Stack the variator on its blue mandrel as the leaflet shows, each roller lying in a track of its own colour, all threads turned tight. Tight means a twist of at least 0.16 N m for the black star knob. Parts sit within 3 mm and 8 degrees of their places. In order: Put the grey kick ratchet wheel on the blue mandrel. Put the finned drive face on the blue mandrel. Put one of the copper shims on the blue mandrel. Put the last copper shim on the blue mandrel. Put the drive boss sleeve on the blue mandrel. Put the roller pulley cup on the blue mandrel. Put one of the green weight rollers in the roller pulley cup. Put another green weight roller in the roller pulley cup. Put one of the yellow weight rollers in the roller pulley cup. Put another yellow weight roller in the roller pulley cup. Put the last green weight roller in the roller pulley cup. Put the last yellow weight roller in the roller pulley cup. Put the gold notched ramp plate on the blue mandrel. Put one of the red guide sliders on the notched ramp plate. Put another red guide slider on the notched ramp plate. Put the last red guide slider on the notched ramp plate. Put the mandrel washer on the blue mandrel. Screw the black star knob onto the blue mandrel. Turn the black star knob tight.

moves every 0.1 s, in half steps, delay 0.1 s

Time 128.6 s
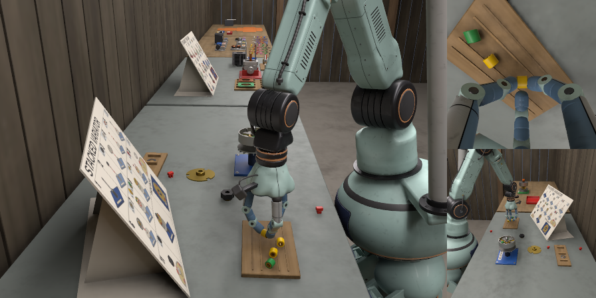C521 R523614438500600500476500597011t500486647i513509647m490506645e558485479

R503440561497520494500
R503446586498528493500
R504454598497534492500
R504460600497538489500
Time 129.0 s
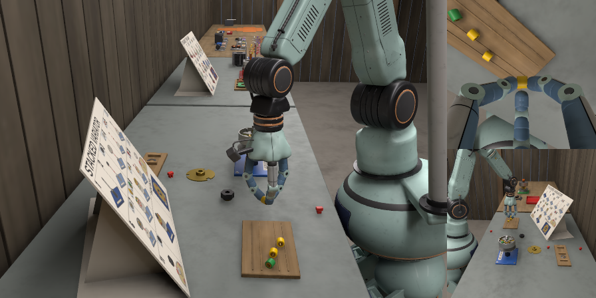C521 R524602453504600497494503600011t500486647i513509647m490506645e568479492

R502466602498540487500
R502468602500542486500
R504470600500544486500
R504472600501546484500
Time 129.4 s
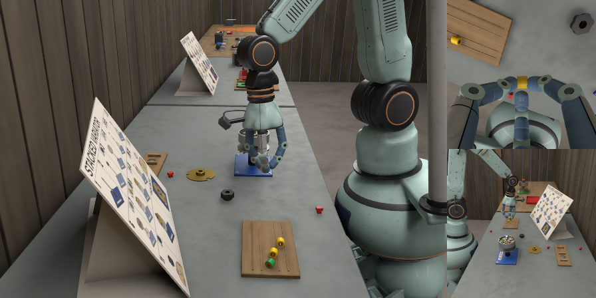C521 R525594475511599491525505597011t500486647i513509647m490506645e579475500

R502472599502546483500
R501474598504546482500
R502474602504546482500
R504474603505544483500i497495498
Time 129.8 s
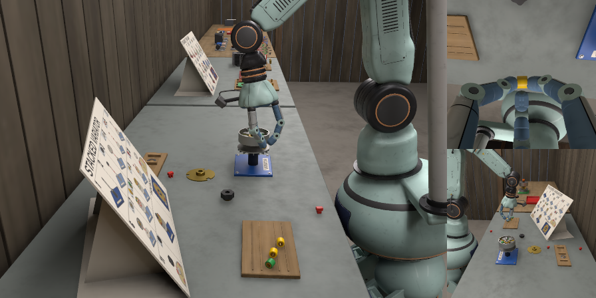C521 R526588496520597486557501582011t500486647i513509647m490506645e583474501

R502474605505540483500
R502476605507538481500
R502480607507536481500
R502488605507530484500
